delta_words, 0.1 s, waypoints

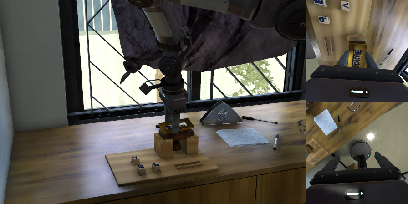R 535 103 1011, 0 100 0, 97 0 -24, 110. L 54 382 1057, 0 97 25, -31 -24 92, 51. Base. Camera 491, 0 28 96, 100 1 0

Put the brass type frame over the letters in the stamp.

R right 0 tipaway 0 L right 2 down 1 away 2 tipnear 1 tipleft 4 close 10 B500500500
